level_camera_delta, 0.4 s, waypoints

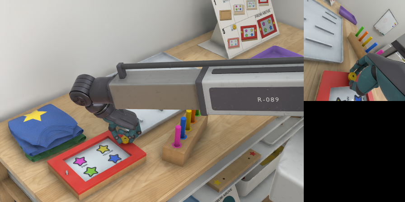R -60 791 950, 1 100 1, 98 -1 20, 18, tips 10 30 121, 25 63 122, 6 63 122, -8 29 70, -16 30 60. Base. Camera 842, 2 56 83, 100 -3 0

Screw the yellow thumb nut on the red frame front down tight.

R501499500500517500486t511523491i498491497m500487494r500499494l500501498
